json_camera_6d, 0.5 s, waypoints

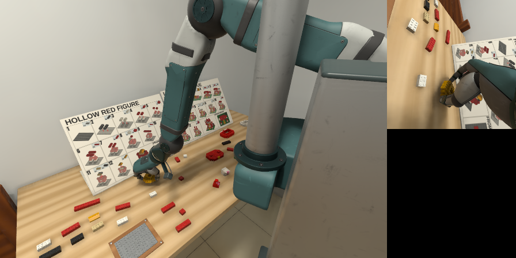R -175 189 717, 3 67 74, -100 0 5, 28, tips 15 16 124, 15 74 126, 6 44 68. Base. Camera 533, -3 -88 -47
{"arm": {"position": [-0.175, 0.189, 0.717], "rotation": [-0.032, 0.741, -0.671, -0.999, 0.000, 0.047], "gripper": 0.028, "thumb": [0.015, 0.016, 0.124], "index": [0.015, 0.074, 0.126], "middle": [0.006, 0.044, 0.068]}, "base": [0.000, 0.000, 0.000]}

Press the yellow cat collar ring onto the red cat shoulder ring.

{"arm": {"position": [-0.097, 0.099, 0.691], "rotation": [-0.055, 0.751, -0.658, -0.992, 0.035, 0.122], "gripper": 0.012, "thumb": [0.016, 0.035, 0.121], "index": [0.017, 0.056, 0.121], "middle": [0.006, 0.044, 0.064]}, "base": [0.000, 0.000, 0.000]}
